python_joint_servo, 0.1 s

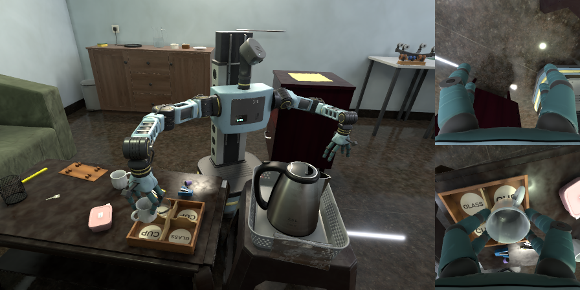R joints 103 59 -101 41 -85 95 -69, 510 -578 555, 0 0 -100, -63 -77 0, 51, tips 19 -33 131, 19 34 131, -19 34 131, -19 -32 131. L joints -28 71 32 116 76 -99 106, 354 445 464, 0 0 -100, 0 -100 0, 112, tips 19 66 131, 19 -66 131, -19 -66 131, -19 66 131. Torso joints 232. Base. Camera 1157 -583 1117, -82 33 -47, 36 93 2
right.servo_j([1.789, 1.034, -1.764, 0.724, -1.491, 1.653, -1.204])
right.gripper.move(0.051)
right.move_thumb(0.019, -0.033, 0.131)
right.move_index(0.019, 0.034, 0.131)
right.move_middle(-0.019, 0.034, 0.131)
right.move_ring(-0.019, -0.032, 0.131)
left.servo_j([-0.491, 1.235, 0.555, 2.033, 1.322, -1.735, 1.842])
left.gripper.move(0.112)
left.move_thumb(0.019, 0.066, 0.131)
left.move_index(0.019, -0.066, 0.131)
left.move_middle(-0.019, -0.066, 0.131)
left.move_ring(-0.019, 0.066, 0.131)
torso.move(0.232)
base.move(0.000, 0.000, 0.000)

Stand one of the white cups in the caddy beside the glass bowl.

right.servo_j([1.765, 1.002, -1.761, 0.673, -1.482, 1.639, -1.090])
right.gripper.move(0.037)
right.move_thumb(0.019, -0.020, 0.128)
right.move_index(0.019, 0.014, 0.127)
right.move_middle(-0.019, 0.013, 0.126)
right.move_ring(-0.019, -0.013, 0.127)
